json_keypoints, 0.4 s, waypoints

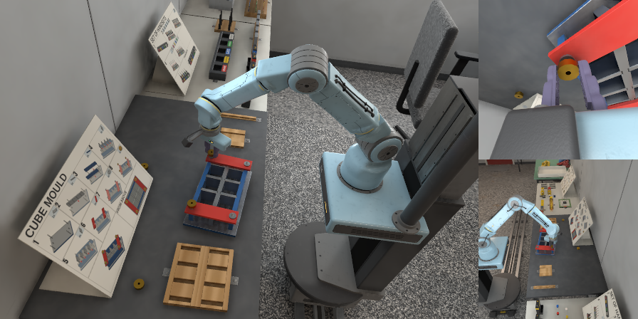R 609 13 97, 0 0 -100, -85 52 0, 25. Base. Camera 511 857 928, -1 -70 -71, -99 -8 10
{"arm": {"points": [609.4, 12.6, 216.9, 628.5, 1.1, 96.9, 590.2, 24.6, 97.0]}, "base": [0.0, 0.0, 0.000]}

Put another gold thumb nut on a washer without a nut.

{"arm": {"points": [600.7, 6.6, 215.8, 602.0, -3.2, 95.8, 599.9, 16.9, 95.9]}, "base": [0.0, 0.3, 0.000]}
